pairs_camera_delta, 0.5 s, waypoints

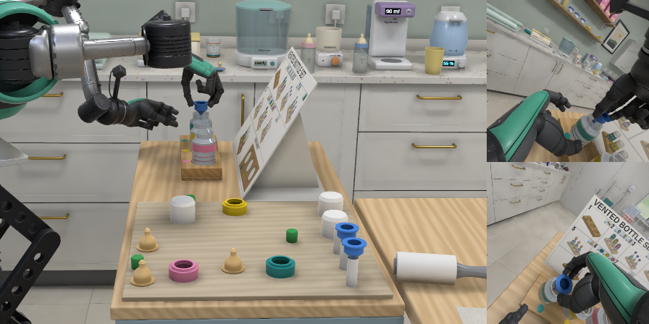R -107 -154 2045, -2 93 37, 99 -2 11, 35, tips 15 22 125, 24 72 126, 7 71 126, -10 41 64, -21 40 58. L -180 -110 2058, 92 33 21, 10 32 -94, 66, tips 15 -6 124, 24 -87 126, 6 -87 125, -10 -40 66, -22 -39 60. Base. Camera 642, 2 -95 -32

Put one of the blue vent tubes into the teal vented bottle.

R: position x=-1 y=+20 z=+6 rotation rx=+0.1 ry=+0.0 rz=+0.1 grip=-4 thumb thumb_x=+0 thumb_y=+3 thumb_z=+0 index index_x=-1 index_y=-3 index_z=-1 middle middle_x=-1 middle_y=-1 middle_z=+0 ring ring_x=+0 ring_y=+0 ring_z=-1 little little_x=+0 little_y=+0 little_z=+0 | L: position x=+0 y=+0 z=+0 rotation rx=-0.6 ry=+0.1 rz=+0.0 grip=+1 thumb thumb_x=+0 thumb_y=+0 thumb_z=+0 index index_x=+0 index_y=+0 index_z=+0 middle middle_x=+0 middle_y=+0 middle_z=+0 ring ring_x=+0 ring_y=+0 ring_z=+0 little little_x=+0 little_y=+0 little_z=+0 | base forward=+0 left=+0 turn_left=+0.0
